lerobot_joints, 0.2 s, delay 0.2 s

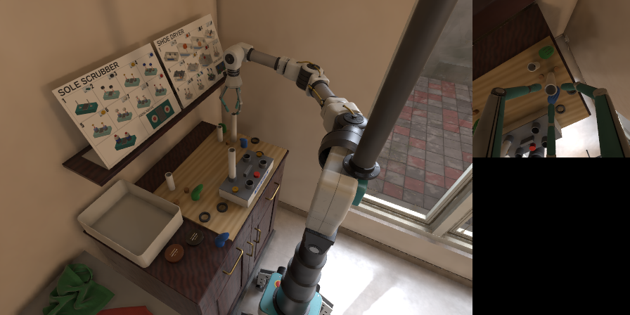R joints 88 60 -80 60 -96 97 -31, 597 -496 228, 0 0 -100, -86 -50 0, 49, tips 0 -30 200, 27 15 200, -27 15 200. Torso joints 498. Base. Camera 44 551 1019, 33 -64 -69, -89 -46 0
{"j1.pos": 87.8, "j2.pos": 60.0, "j3.pos": -79.5, "j4.pos": 60.0, "j5.pos": -95.6, "j6.pos": 96.8, "j7.pos": -30.7, "grip.pos": 28, "thumb_x.pos": 0.0, "thumb_y.pos": -30.5, "thumb_z.pos": 199.7, "index_x.pos": 26.8, "index_y.pos": 15.2, "index_z.pos": 199.8, "middle_x.pos": -26.7, "middle_y.pos": 15.4, "middle_z.pos": 199.7, "t1.pos": 497.8, "forward.pos": 0.0, "left.pos": 0.0, "turn_left.pos": 0.0}

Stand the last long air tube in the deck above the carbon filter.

{"j1.pos": 86.1, "j2.pos": 60.2, "j3.pos": -79.5, "j4.pos": 60.1, "j5.pos": -95.4, "j6.pos": 94.6, "j7.pos": -30.2, "grip.pos": 28, "thumb_x.pos": 0.0, "thumb_y.pos": -30.6, "thumb_z.pos": 199.7, "index_x.pos": 27.0, "index_y.pos": 15.2, "index_z.pos": 199.8, "middle_x.pos": -26.6, "middle_y.pos": 15.5, "middle_z.pos": 199.7, "t1.pos": 497.8, "forward.pos": 0.0, "left.pos": -0.1, "turn_left.pos": 0.0}
